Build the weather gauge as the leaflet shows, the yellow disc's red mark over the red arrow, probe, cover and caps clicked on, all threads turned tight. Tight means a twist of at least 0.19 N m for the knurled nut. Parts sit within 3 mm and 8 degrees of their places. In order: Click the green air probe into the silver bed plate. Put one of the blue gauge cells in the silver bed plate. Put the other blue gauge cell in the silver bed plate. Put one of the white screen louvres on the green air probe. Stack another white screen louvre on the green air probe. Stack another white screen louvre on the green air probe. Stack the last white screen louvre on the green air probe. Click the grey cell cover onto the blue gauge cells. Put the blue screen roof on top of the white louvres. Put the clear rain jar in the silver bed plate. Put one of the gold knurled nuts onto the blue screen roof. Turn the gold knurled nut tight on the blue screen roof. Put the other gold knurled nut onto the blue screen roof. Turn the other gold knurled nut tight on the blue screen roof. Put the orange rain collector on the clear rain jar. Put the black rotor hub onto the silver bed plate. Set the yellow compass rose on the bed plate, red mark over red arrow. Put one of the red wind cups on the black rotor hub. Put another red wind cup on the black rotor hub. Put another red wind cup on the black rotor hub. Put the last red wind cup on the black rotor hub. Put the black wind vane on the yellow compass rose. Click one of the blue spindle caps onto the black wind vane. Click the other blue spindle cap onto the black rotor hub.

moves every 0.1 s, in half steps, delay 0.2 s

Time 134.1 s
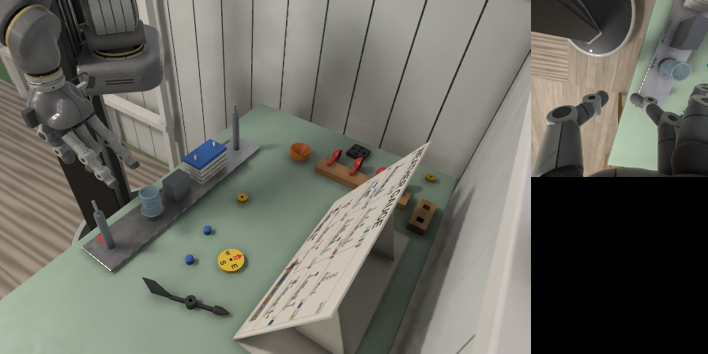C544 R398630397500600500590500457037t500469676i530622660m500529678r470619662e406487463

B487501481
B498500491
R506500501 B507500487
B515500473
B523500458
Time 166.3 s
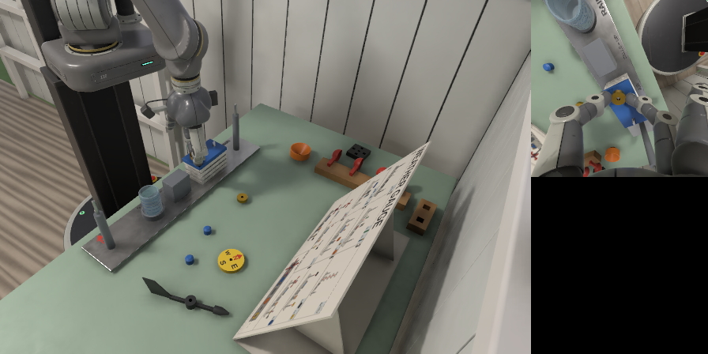C544 R459643423500600500459500591021t500475675i530617664m500520678r470620661e401497447

R500498500500582500500i500493504r500492505
R500498500500598500500i500495503r500492505
R500498500500606500500i500498501r500492505
R500498500500606500500i500503498r500492504
R500498500500604500500r500492504
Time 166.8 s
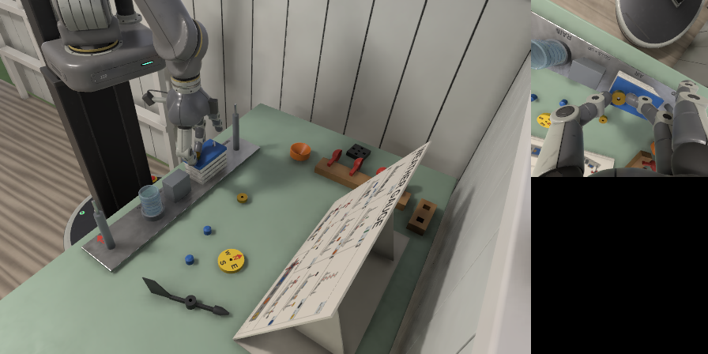C544 R460643423501600500528500596021t500475675i530603673m500520678r470608669e405496450

R500498500500606500500r500493504
R500498500500606500500
R500498500500604500500r500496503
R500498500500606500500
R498498500500606500500
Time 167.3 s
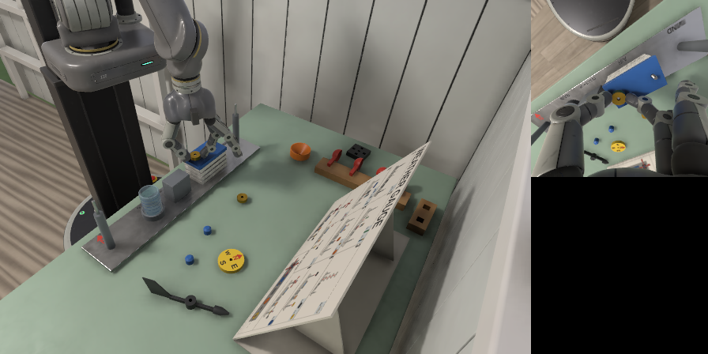C544 R460643423501600500597499525021t500475675i530604673m500520678r470598674e410495456

R498498500500604500500
R498498500500604500500
R500498500500606500500r500498500
R500498500500606500500
R498498502500604500500
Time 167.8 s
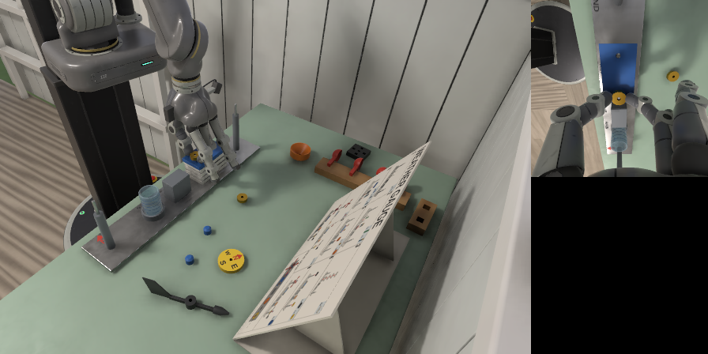C544 R460643422500600499571499430021t500476675i530604673m500520678r470596676e415494461

R498498502500604500500
R500498502500606500500
R500498502500606500500
R498498502500606500500
R500498502500602500500t500509497i500503498m500486495
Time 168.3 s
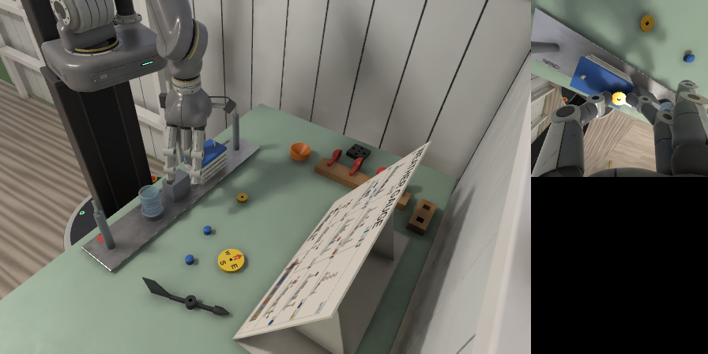C544 R459643422500600500476499403021t500476675i530604673m500520678r470594676e420494466

R500498502500584500500t500503499i500501499m500495498
R500498502500558500500t500499500i500501500m500501500
R500498500500506500500t500498500m500502500
R500498500500452500500t500497500i500502499m500502500
R500498498500418500500t500497500m500502500
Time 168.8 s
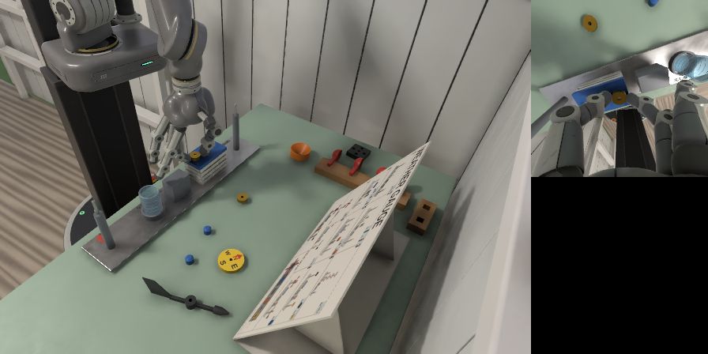C544 R459643423499600500416500445024t500475676i530603673m500522678r470594676e424495471

R500500498500402500500t500497500i500501500m500503500r500502499
R500500500500396498500t500499500i500504497r500507497
R500500500500394500500i500509494m500502500r500515492
R500500500500394500500i500516488r500522488
R502500500502394500500i500515489r500519488
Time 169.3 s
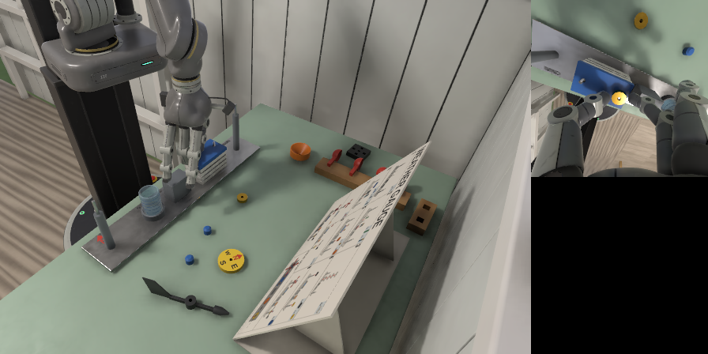C544 R459643422500600500487500401030t500471676i530605672m500525678r470598674e420494467

R500500500502396500500i500508494r500514490
R500500500500396500500i500505496
R500500502500394500500i500505495r500503497
R500500502500396500500i500505495r500505496
R500500500500396500500i500505496
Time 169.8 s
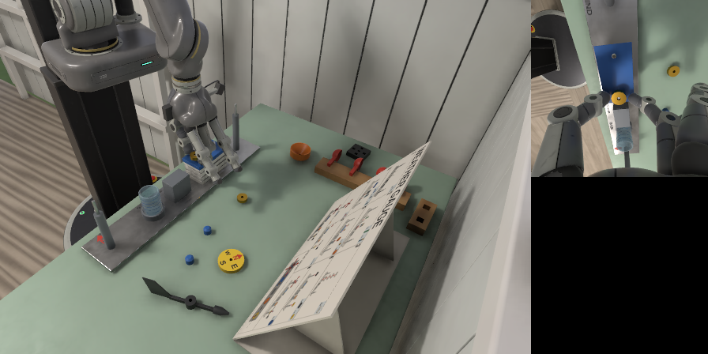C544 R460643423500600500579500438031t500471676i530619662m500526678r470619662e415494462

R500500500500396500500r500505496
R500500500500396500500r500505496
R500500500500394502500i500505496
R500500500500394502500r500503497
R500500500500396500500i500502498r500503497
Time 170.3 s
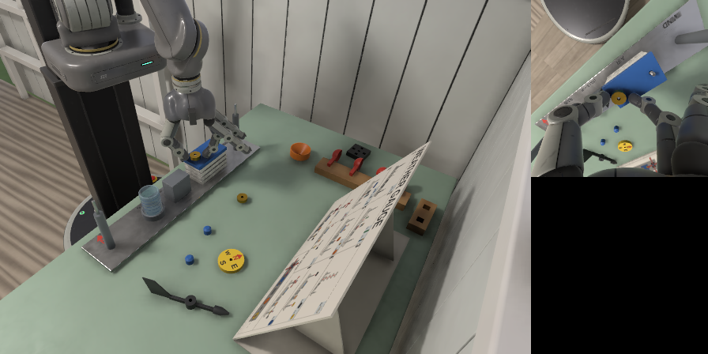C544 R460643423500600500594500535031t500471676i530622660m500526678r470622659e411494457

R498500500502396500500
R498498500500396500500r500504496
R500500500500394500500
R500500502500398500500t500503500m500496499r500503497
R500500500500416500500t500504500m500494499
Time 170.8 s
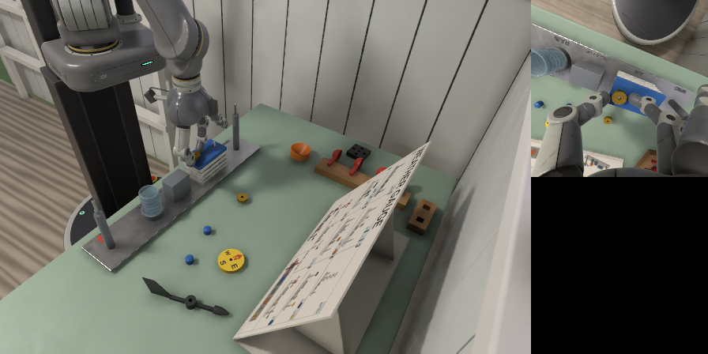C544 R460642423500600500518500598031t500471676i530624657m500526678r470622659e406495451

R498500500500438500500t500504500m500495500
R500500500500466500500t500504500m500496500r500503497
R500500500t500501500
Rt500505498i500496504m500491496r500501499
Rt500509497i500493506m500485494r500497502
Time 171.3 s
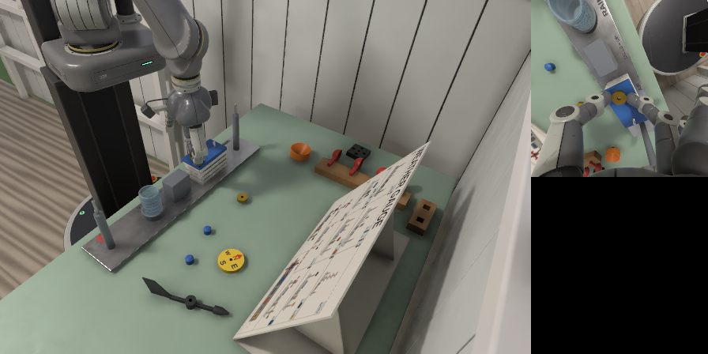C544 R459643423500600500458500591024t500475676i530624657m500522678r470621660e402497447

R500500500500504500500t500511496i500493506m500483493r500494505
R500500500500528500500t500511496i500492506m500483494r500493506
R500500500500558500500i500492506r500495504
R500498500500582500500i500492506r500495503
R500498500500596500500i500492505r500496503
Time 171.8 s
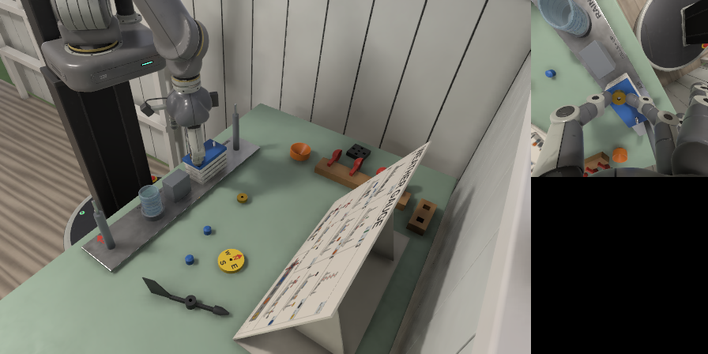C544 R459643423500600500474500596021t500476675i530616664m500520677r470613667e402497448

R500500500500602500500i500492505r500496502
R500500500500604500500i500493504r500496503
R500498500500604500500i500493504r500499501
R500498500500604500500
R500500500500604500500i500495503
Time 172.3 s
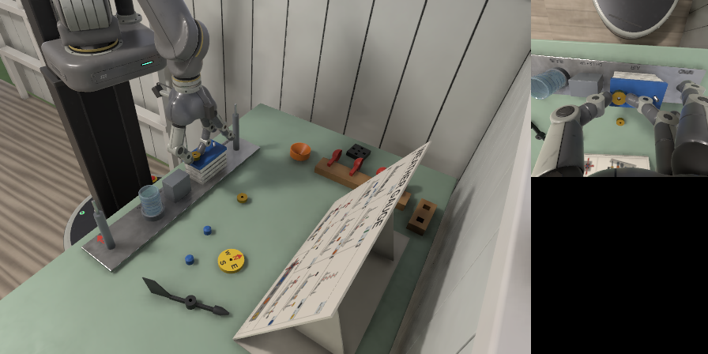C544 R460643423500600500563500577021t500476675i530604672m500520677r470604673e407495453

R500500498500604500500
R500498498500604500500
R500498500500604500500
R500500500500604500500
R500500500500604500500
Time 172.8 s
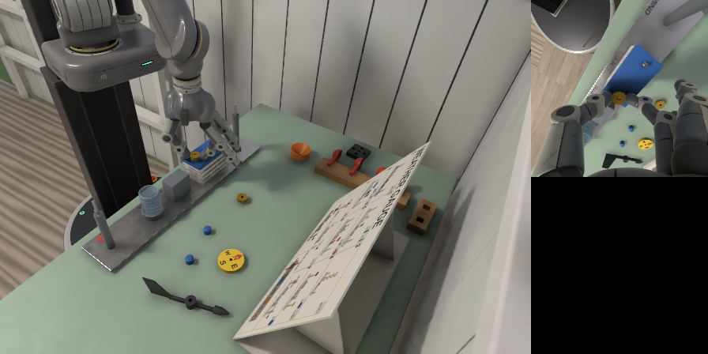C544 R460643423500600500599500486021t500476675i530599675m500520678r470606672e412494458

R500498500500604500500
R498498500500604500500
R498498500500604500500
R498498500500604500500
R500500500500604500500
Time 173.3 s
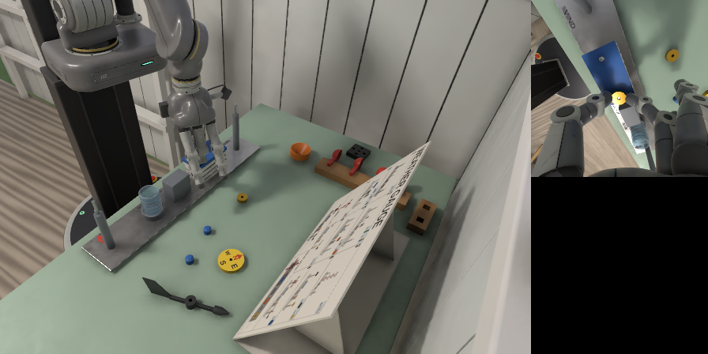C544 R460643422500600500540500408021t500476675i530599675m500520678r470606672e417494463

R500498500500604500500
R498498502500604500500
R498500502500602500500t500509497m500487495r500501499
R500498500500584500500t500503499m500495498r500501500
R500498500500558502500t500499500m500501500
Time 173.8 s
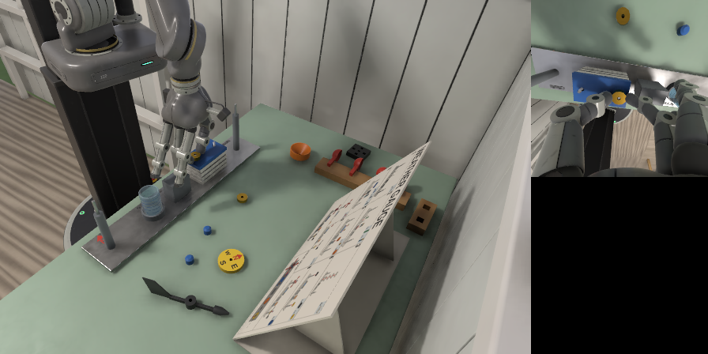C544 R459643422501600501443501418021t500476675i530599675m500520678r470606672e421494468

R500500500500506502500t500498500m500502500r500501499
R500500500500454500500t500497500m500503500
R498500500500418500500r500499501
R500500500500402500500t500498500r500498502
R502500500500396500500i500509495m500502500r500506496
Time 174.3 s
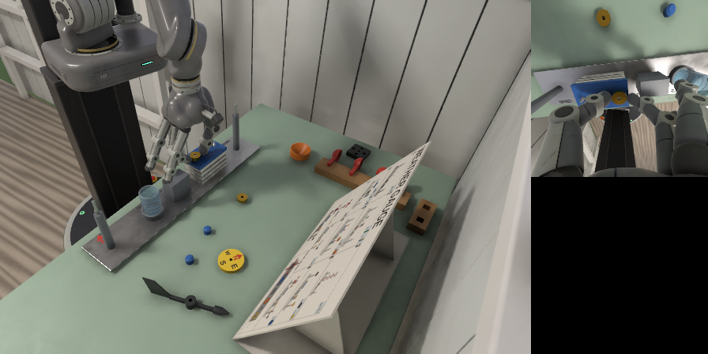C544 R459643422500600501436500424027t500473675i530599675m500523678r470606671e423495469

R500500500500396500500i500515491m500502500r500510493
R500500500500396498500i500519488r500514490
R500500500500396498500i500516488r500513490
R500500500500396500500i500511491m500501500r500509492
R500500500500396500500i500508493
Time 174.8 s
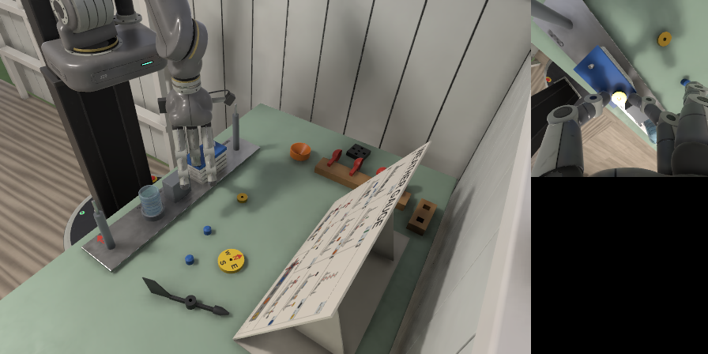C544 R460643422500600500531500405030t500472675i530615665m500526678r470616664e418494464

R500500500500396500500i500505496r500505496
R500500502500396500500i500505496r500503497
R500500502500396500500
R500500500500398500500r500505496
R500500500500398500500i500502498r500503497
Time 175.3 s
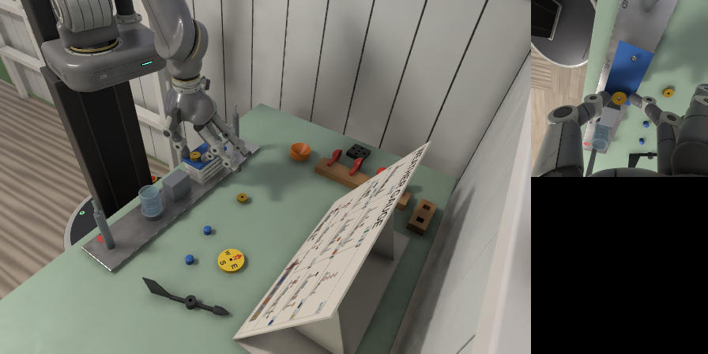C544 R460643423500600500597500477031t500472675i530623658m500526678r470620661e413494460

R500500500500396500500
R500500500500396500500r500505496
R500498500500396500500r500505496
R500498500500396500500
R500500500500396500500i500503497r500504496
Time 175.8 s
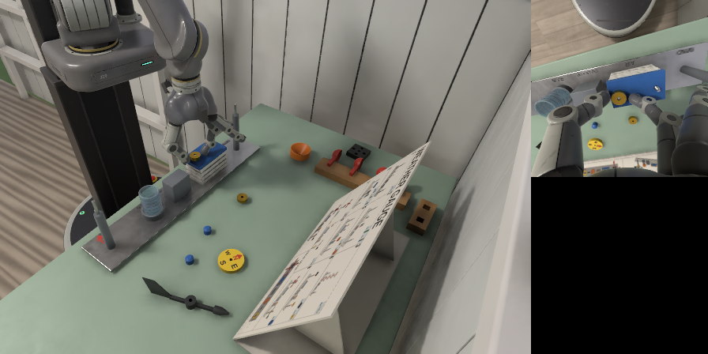C544 R460643423500600500571500571031t500472675i530623659m500527678r470620661e409495454

R498502500500398500500r500502498
R498500500500400500500t500502500i500502498m500497500
R500500500500416500500t500504500m500495500
R500500500500438500500
R500500500500468500500t500504500m500495500
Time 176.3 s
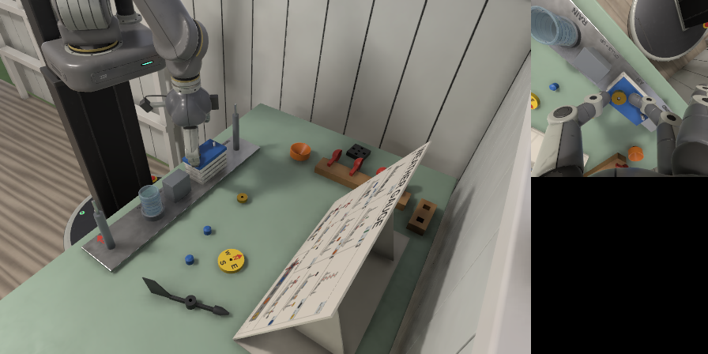C544 R459643423500600500479500598030t500472675i530622659m500525678r470625657e403496449

R500500502500490500500t500499500m500495500
R500500502t500502499i500502498m500495498r500499501
Rt500507498i500499501m500489496r500494505
R500500500500506500500t500512496i500495504m500484493r500493506
R500500500500528500500i500492506m500485494r500493506
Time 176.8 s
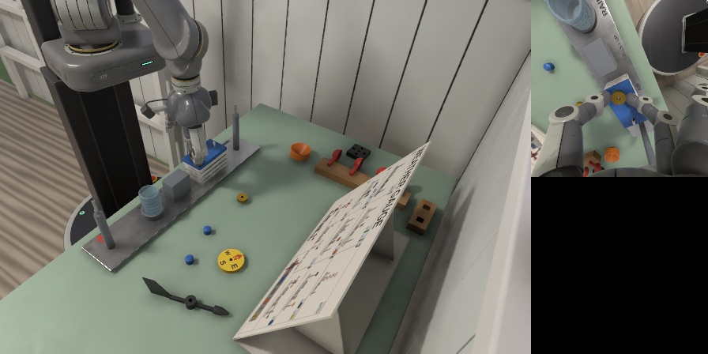C544 R459643423500600500458500591023t500474676i530621660m500521678r470624657e401497447

R500500500500558500500t500512496i500491507m500484494r500492506
R500498500500582500500i500492506r500492506
R500498500500598500500i500492505r500492506
R500500500500604500500i500496503r500492505
R500498500500604500500i500497502r500492505
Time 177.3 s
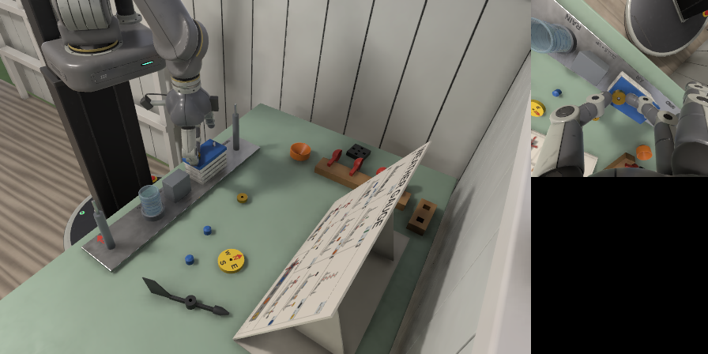C544 R459643423500600500508500600021t500476675i530611668m500520677r470613667e404496449

R500498500500604500500i500496502
R500500500500604500500i500499501r500494503
R500498500500604500500i500499500r500495503
R500498500500604500500i500498501r500495502
R500500500500604500500i500498501r500496502
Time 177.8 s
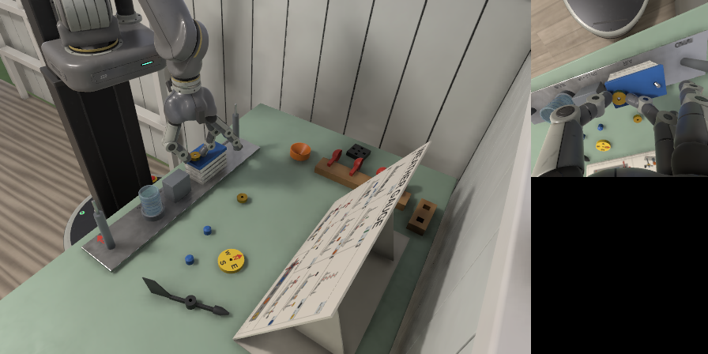C544 R460643423500600500589500545021t500476675i530606672m500520678r470602673e409495455

R500498498500604500500i500496502
R500498500500604500500r500496501
R498500500500606500500
R498498500500606500500i500497501r500497501
R498498500500604500500
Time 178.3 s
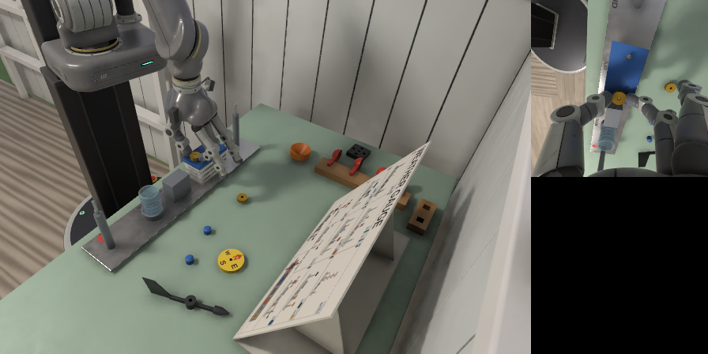C544 R460643423500600500585500447021t500476675i530601674m500520678r470596676e414494460

R498500500500604500500i500497501
R498498500500604500500i500496502
R498498500500604500500
R498500500500604500500
R498498502500604500500
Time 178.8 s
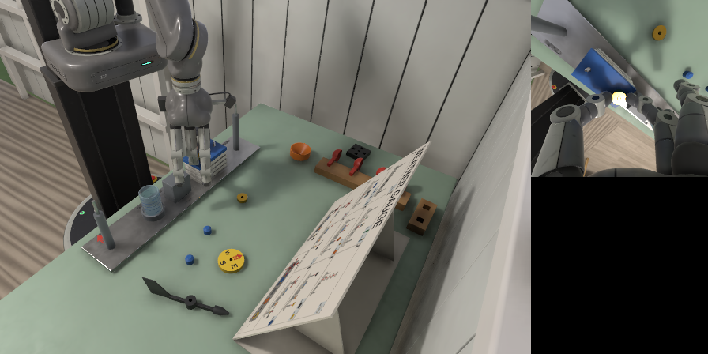C544 R460643422500600500499500400021t500476675i530597675m500520678r470594676e419494465

R498498502500602500500t500509497i500499500m500487495
R500500500500586500500t500503499i500500499m500495498
R500500500500558502500t500499500i500501500m500501500
R500500498498504500500t500498500m500502500
R502500498498450500500t500497500m500503500
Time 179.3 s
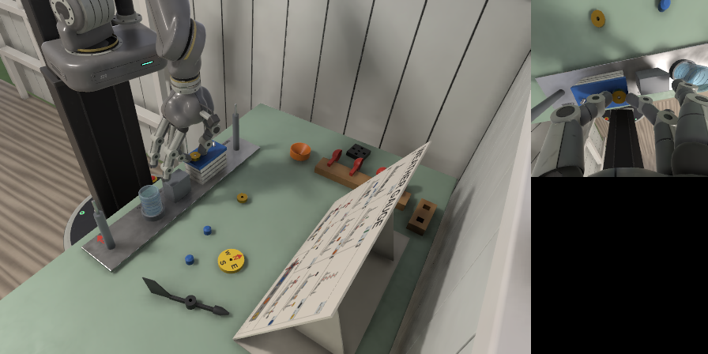C544 R459643423500600501421500439022t500476675i530595676m500521678r470594676e423495470

R500500498500414500500t500497500
R500500500500396500500
R500500500500392500500t500499500i500510494m500502500r500511494
R500500500500392500500i500515491m500502500r500517491
R502500500500392500500i500517490m500502500r500517491
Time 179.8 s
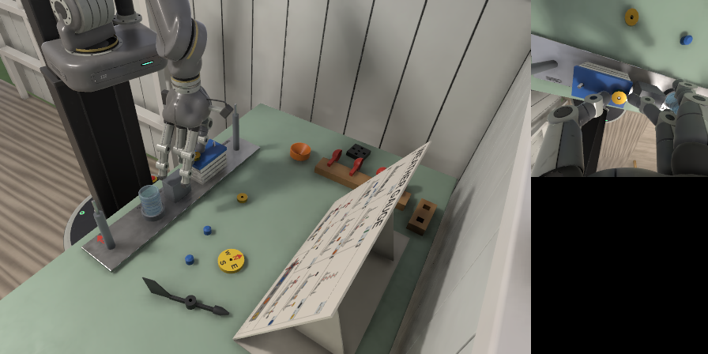C544 R459643423500600500473500404028t500472675i530596676m500524678r470594676e421494468

R502500500502392500500i500516489r500516490
R500500500502392500500i500514489r500514490
R500500500500392500500t500499500i500510492r500511491
R500500502500392500500r500507494
R500498502500394500500i500503498
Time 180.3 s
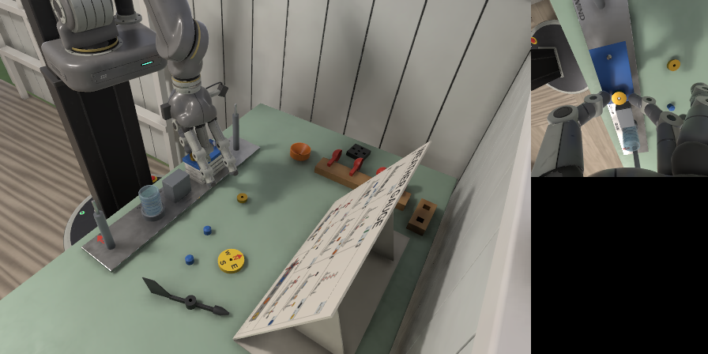C544 R460643423500600500571500430031t500472675i530620661m500526678r470620661e416494462

R500500500500394500500r500504496
R500500500500392500500
R500500500500392500500i500501499
R498500500500392500500i500502498r500505496
R498500500502394500500
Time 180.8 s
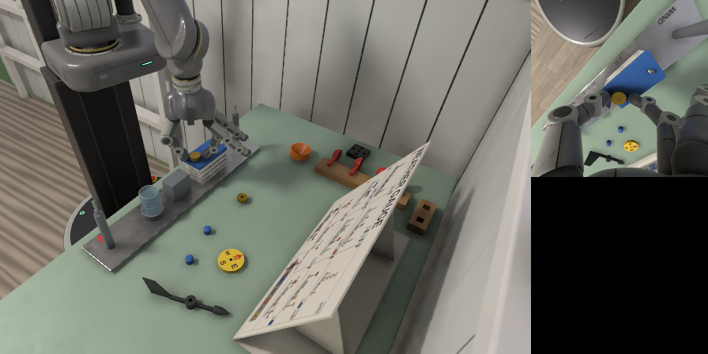C544 R460643423500600500596500527031t500471675i530623659m500526678r470622660e411494457

R500500500502400498500r500503497
R500502500505406497500t500501500i500502498m500498500
R498502500507418497500t500509500m500496500
R500502498506436499500m500496500
R500502500502462498500t500504500m500496500
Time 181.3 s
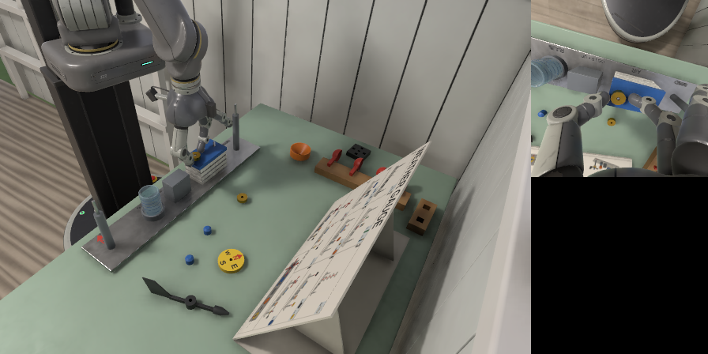C544 R459643423501600503531497595030t500471675i530622659m500525678r470625656e406496451

Rt500498500m500496500
R502500502t500503499i500502498m500495499r500499501
Rt500509497i500499501m500490496r500493506
R500500500t500515495i500495504m500484494
R500500500500504500500t500522492i500494505m500473488r500493506
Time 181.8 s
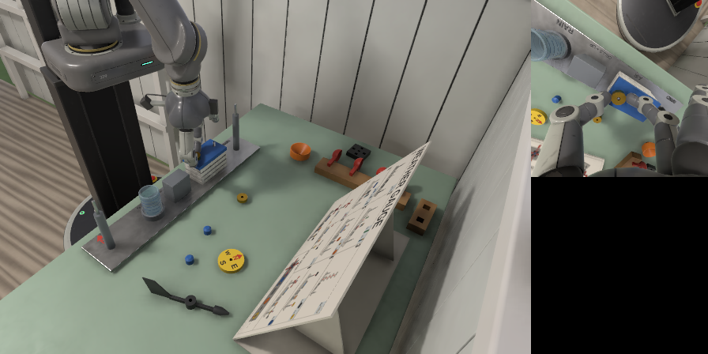C544 R459643423501600505508495600024t500474676i530622660m500521678r470625657e403497447

R500500502500510500500t500526489i500492506m500466483r500492506
R500498502502524500500i500492506r500492506
R502498502502538500500t500526489m500465482r500492506
R502498502500550500500i500493504r500492505
R500498502500558500500m500465482r500492505
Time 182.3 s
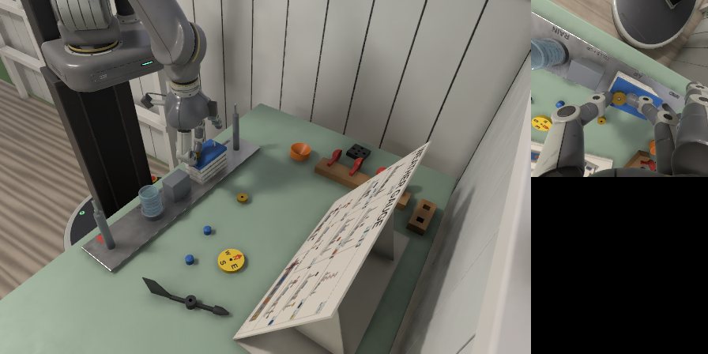C544 R459643423501600505521495598020t500477675i530612667m500520677r470613666e404497447

R500498502500560500500i500496503r500493504
R500498502500560502500i500493504r500492504
R500498502500556502500i500494503
R502500502500552500500i500501499r500494503
R502500502500546500500r500495502
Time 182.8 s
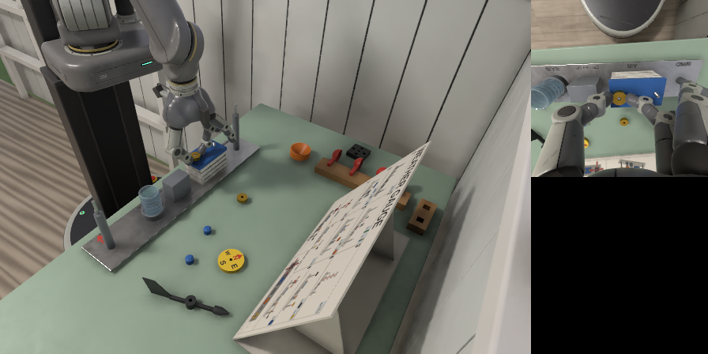C544 R459643423503600504568495573019t500477675i530604673m500520677r470601673e406496451

R502498502500540500500
R502498502500534500500
R500500502500528500500
R502500502500516500500
R502498502500506500500
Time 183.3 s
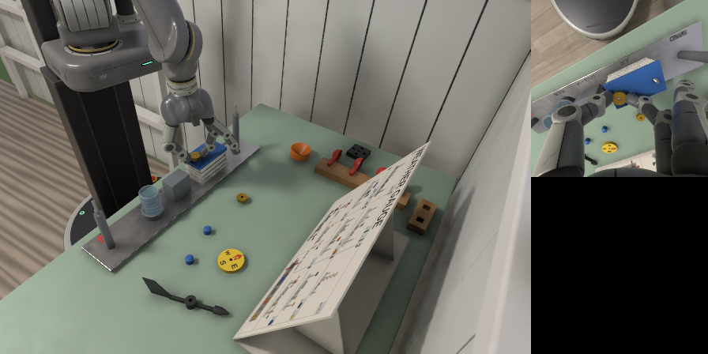C544 R459643423504600502590496543019t500477675i530602674m500520677r470595676e408495454

hold
hold
R500500500500500500500
hold
hold
hold
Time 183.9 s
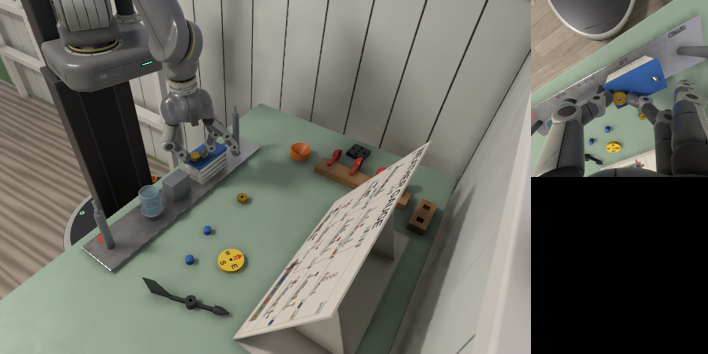C544 R459643423504600502591496541020t500477676i530603674m500520677r470595676e408495455

Rt500518493i500504498m500474489
Rt500505498i500501499m500492497
Rt500499500i500499500m500501500
Rt500498500i500499501m500502500
Rt500497500i500496502m500503500
Rt500497500
Ri500503499m500502500r500505497
Ri500506497r500508496
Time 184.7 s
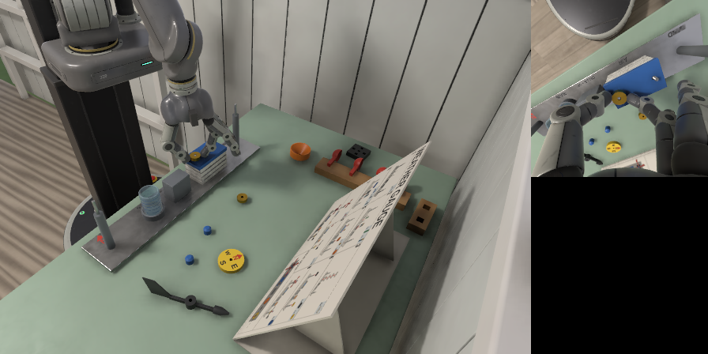C544 R460643423504600502592496540026t500474676i530601674m500523678r470595676e408495455

R500500500500496500500t500499500i500515490m500502500r500518490
R502498502499474504500i500517488r500519489
R502496502496450507500t500499500r500518488
R502496502497428505500i500509493r500512491
R500498500500416502500i500505495r500508494
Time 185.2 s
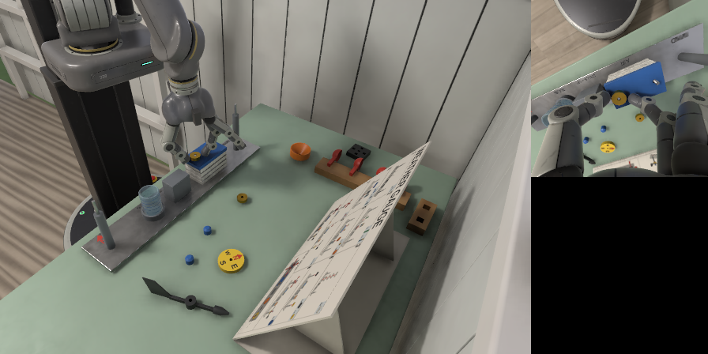C544 R460643423502600502585498552030t500472676i530613666m500526678r470614666e408495454

R498502498502412498500i500506495
R500504498505416497500t500505500m500496500r500502498
R500502500507432497500
R500500500507452497500t500505500
R500500500502476498500t500499500m500496501
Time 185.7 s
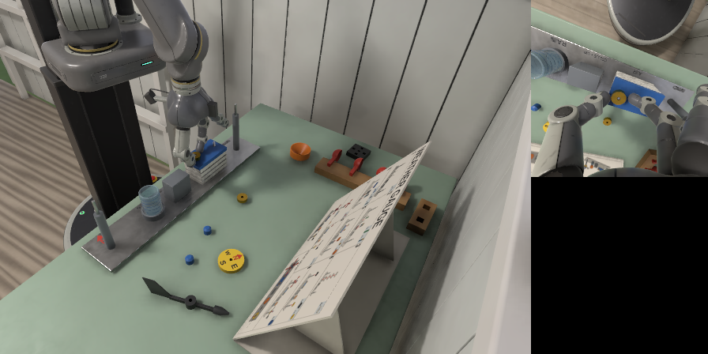C544 R460643423500600503523497597028t500473676i530624657m500525678r470622659e405496450

Rt500499500m500496501
Rt500502500m500499500
Rt500513496i500498502m500486494r500501499
Rt500523491i500494505m500473486r500498502
Rt500527488i500492507m500465481r500494505
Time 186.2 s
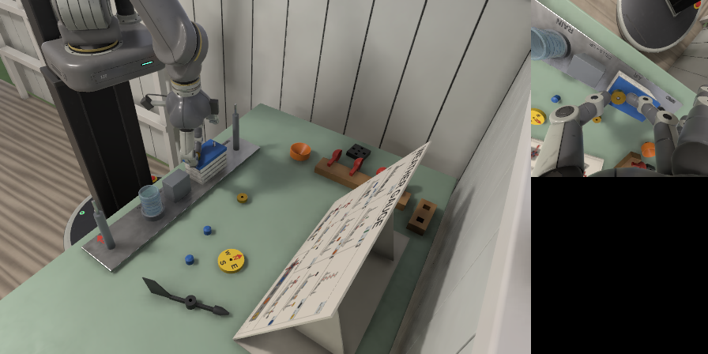C544 R460643423500600505507495600024t500473676i530625657m500521679r470621660e403497447

R500500500500502500500i500492506r500492506
R500498502500504500500t500527489i500492506m500465482r500492506
R500498502502512500500i500492506r500494505
R500498502502530500500i500492505r500494504
R500498502500546500500t500526489i500492505r500496502
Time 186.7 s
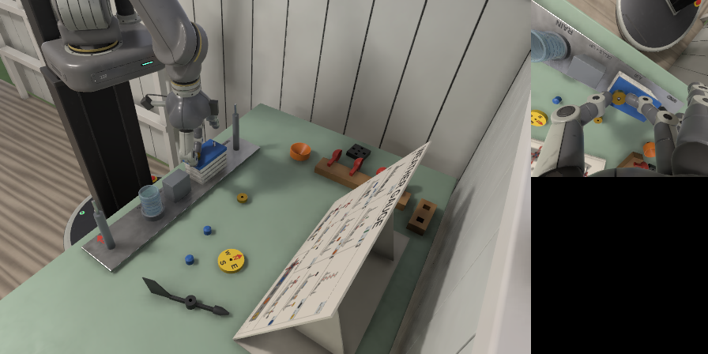C544 R460643423500600505510495599020t500476676i530614666m500520677r470612667e404497447

R500498502500556500500
R500498502500560500500i500493504
R500500502500558500500
R500500502500554500500i500494503m500464482
R497500505502544500500
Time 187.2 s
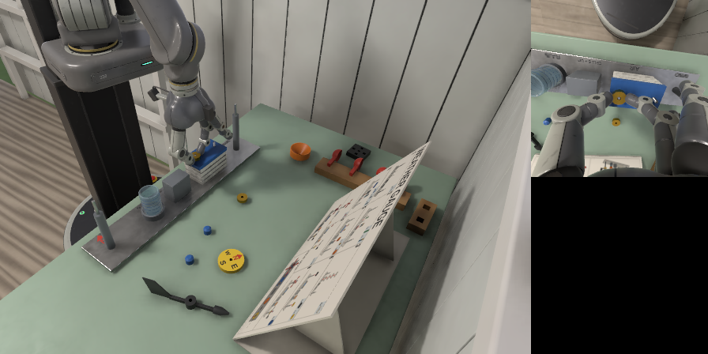C544 R460643422503600504554495584020t500477675i530603672m500520677r470602674e405496450

R497500505502534500500i500496502
R494500507502520500500
Ri500496501m500466482
hold
hold
